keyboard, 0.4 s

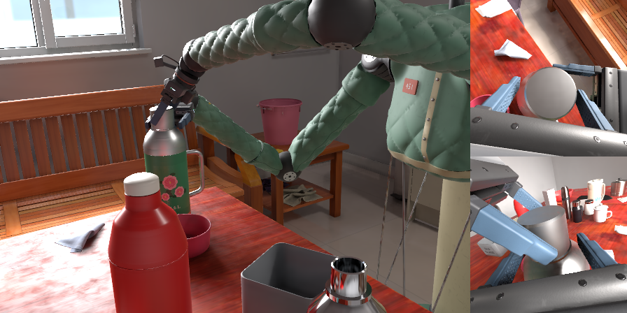R -214 290 1288, -20 17 -96, -98 0 20, 90. L -218 263 1273, -57 81 14, 24 0 97, 90. Base. Camera 573, -1 29 96, 100 4 0

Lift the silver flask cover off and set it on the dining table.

R> a1 f16 s11 L> d1 f1 w1
